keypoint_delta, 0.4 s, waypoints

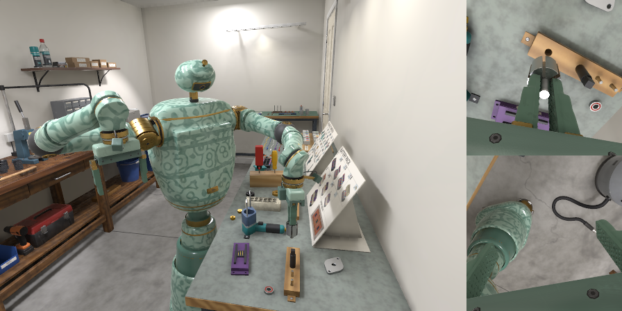R -319 288 707, 0 100 0, -78 0 -63, 110. L 173 469 791, 0 100 -1, 3 -1 -100, 11. Base. Camera 613, -1 29 96, 100 4 0

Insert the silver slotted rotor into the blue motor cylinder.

R500500501 L423424600498500512499499489 B500500500
